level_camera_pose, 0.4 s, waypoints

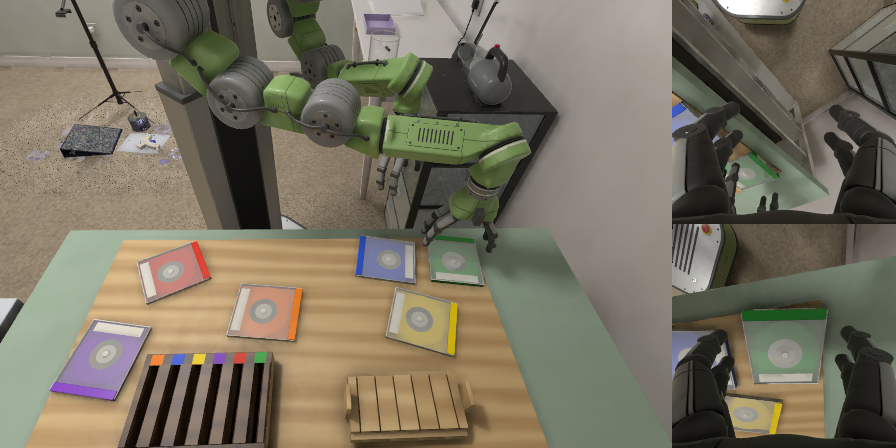R 301 608 507, -1 100 0, 100 1 -10, 126, tips 18 -71 147, 18 72 147, -18 71 147, -18 -71 147. L 185 577 686, 9 99 -6, 61 -1 79, 100, tips 18 59 147, 18 -58 147, -18 -59 147, -18 59 147. Base. Camera 662, 3 75 67, 100 -4 0
R575652377499600500600501490126t500500500i500500500m500500500r500500500 L546644421509599494561499579100t500500500i500500500m500500500r500500500 B500500500

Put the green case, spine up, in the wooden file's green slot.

R575662377500600500600500490126t500502500i500499500m500499500r500501500 L546644421509599494561499579101
